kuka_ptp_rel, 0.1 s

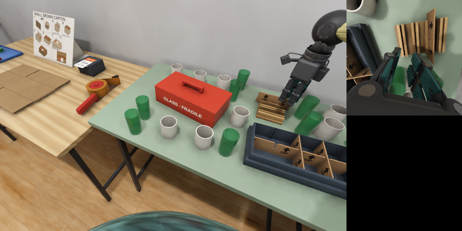R joints 132 49 53 107 -65 -80 -6, 700 -266 121, -1 0 -100, 80 -60 -1, 26. Torso joints 466. Base. Camera 129 21 498, 69 19 -70, 26 -96 0

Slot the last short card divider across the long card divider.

PTP_REL {A1 -1.05, A2 -0.98, A3 0.65, A4 -1.67, A5 -0.40, A6 -0.22, A7 -4.33}
SET_torso({t1 -2.2})
